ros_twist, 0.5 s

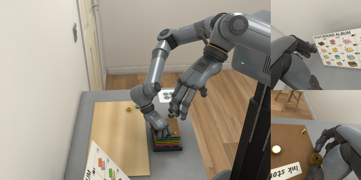R 456 -216 936, 0 0 -100, -12 99 0, 16, tips 17 24 107, 26 69 109, 6 44 75, -13 40 66. L 603 59 1367, 0 0 -100, -100 0 0, 96, tips 17 13 122, 29 -106 123, 6 -107 125, -18 -107 121. Base. Camera 1103 477 1858, -49 -66 -58, -79 61 -3

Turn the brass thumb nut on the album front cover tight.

right_twist: {linear: {x: -0.003, y: 0.004, z: 0.001}, angular: {x: 0.02, y: -0.01, z: 0.68}}
right_gripper: {position: 0.016}
right_thumb: {thumb_x: 0.000, thumb_y: 0.000, thumb_z: 0.000}
right_index: {index_x: 0.000, index_y: 0.000, index_z: 0.000}
right_middle: {middle_x: 0.000, middle_y: 0.000, middle_z: 0.000}
right_ring: {ring_x: 0.000, ring_y: 0.000, ring_z: 0.000}
left_twist: {linear: {x: 0.000, y: 0.000, z: 0.000}, angular: {x: 0.00, y: 0.00, z: 0.00}}
left_gripper: {position: 0.096}
left_thumb: {thumb_x: 0.000, thumb_y: 0.000, thumb_z: 0.000}
left_index: {index_x: 0.000, index_y: 0.000, index_z: 0.000}
left_middle: {middle_x: 0.000, middle_y: 0.000, middle_z: 0.000}
left_ring: {ring_x: 0.000, ring_y: 0.000, ring_z: 0.000}
cmd_vel: {linear: {x: 0.000, y: 0.000}, angular: {z: 0.000}}
